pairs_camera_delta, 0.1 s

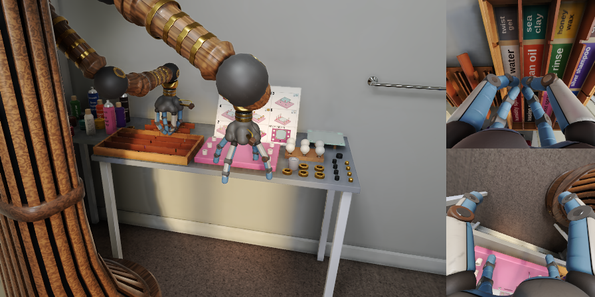R 66 66 1239, -2 92 40, -84 -23 50, 195, tips 0 -110 179, 109 0 179, 0 109 179, -109 0 179. L -261 -84 1642, -10 90 43, 50 42 -76, 12, tips 0 16 177, 16 -1 177, 1 -16 177, -16 1 177. Base. Camera 653, 2 -92 -40

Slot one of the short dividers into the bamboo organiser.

R: position x=+0 y=+0 z=+0 rotation rx=+0.1 ry=+0.0 rz=+0.0 thumb thumb_x=+0 thumb_y=+0 thumb_z=+0 | L: position x=+12 y=-33 z=+12 rotation rx=-0.6 ry=+0.3 rz=-0.8 grip=+5 thumb thumb_x=+0 thumb_y=+3 thumb_z=+1 index index_x=+3 index_y=+1 index_z=+1 middle middle_x=-1 middle_y=-3 middle_z=+1 ring ring_x=-3 ring_y=-1 ring_z=+1 | base forward=+0 left=+0 turn_left=+0.0
